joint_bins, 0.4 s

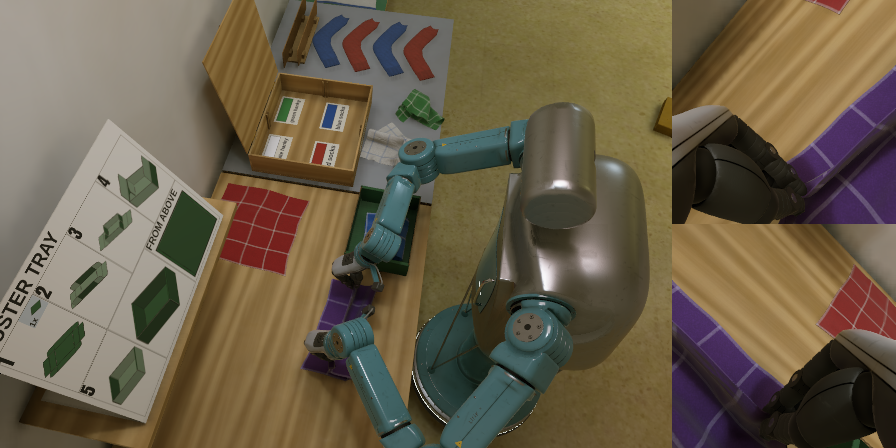R joints 76 -1 -80 89 43 -97 83, 457 84 71, -24 0 -97, 97 0 -24, 0, tips 15 40 125, 21 49 125, 6 47 126. L joints 61 62 -59 118 55 -78 49, 469 276 71, -24 1 -97, -97 6 24, 0, tips 13 -42 124, 21 -50 125, 5 -47 126. Torso joints 252. Base. Camera 362 618 1256, 13 -50 -85, -97 -25 0

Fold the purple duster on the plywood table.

131 125 128 101 141 142 117 0 128 128 128 128 128 128 128 128 128 135 110 125 96 137 122 111 0 128 128 128 128 128 128 128 128 128 128 128 128 128
